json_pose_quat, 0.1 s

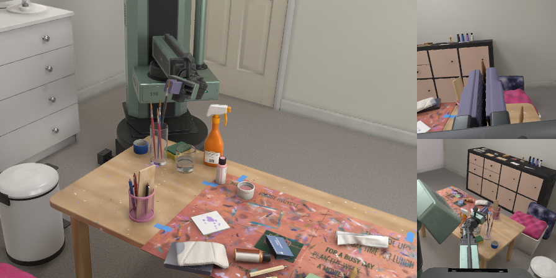R 615 -95 696, 69 -64 33, -70 -71 9, 5. Base. Camera 1941 -367 1225, -85 26 -46, 26 96 6
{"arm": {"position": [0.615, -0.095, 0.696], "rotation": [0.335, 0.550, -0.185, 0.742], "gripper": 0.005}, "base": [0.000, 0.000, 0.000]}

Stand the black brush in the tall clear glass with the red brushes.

{"arm": {"position": [0.615, -0.095, 0.670], "rotation": [0.338, 0.544, -0.182, 0.746], "gripper": 0.000}}
